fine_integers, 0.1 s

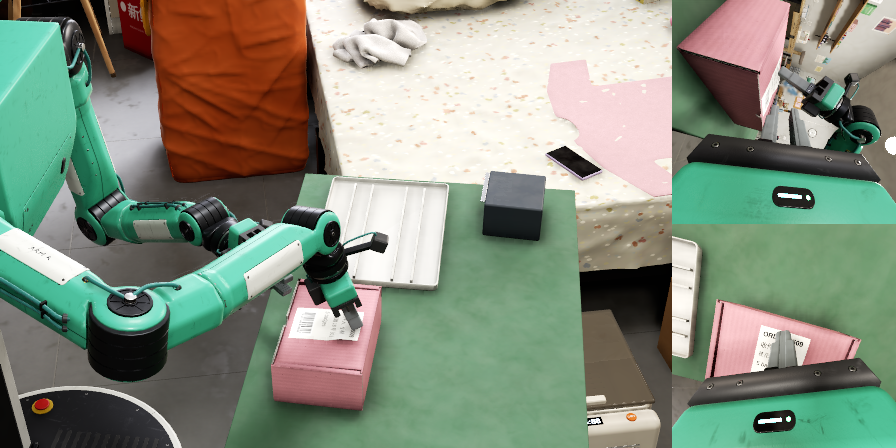R 670 -101 95, 30 12 -95, 39 -92 1, 0. L 543 -44 117, 79 -61 -11, 13 -1 99, 16. Base. Camera 843 -1443 1290, -12 80 -59, 99 13 -2
66952,-10136,9549,-29821,-6041,-4939,0,54336,-4431,11737,15124,8137,6249,1613,0,0,0

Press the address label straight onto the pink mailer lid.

66891,-10029,9143,-29805,-6039,-4898,0,54161,-754,13734,15541,8785,5655,1614,3,-1,-3
